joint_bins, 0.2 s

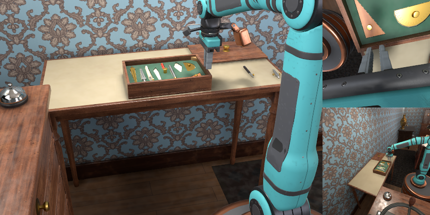R joints 13 -2 114 0 68 95, 595 -125 88, 0 1 -100, 95 -32 0, 16. Camera -412 651 688, 74 -42 -53, -50 -87 -2

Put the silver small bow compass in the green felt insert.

146 130 126 127 129 168 36
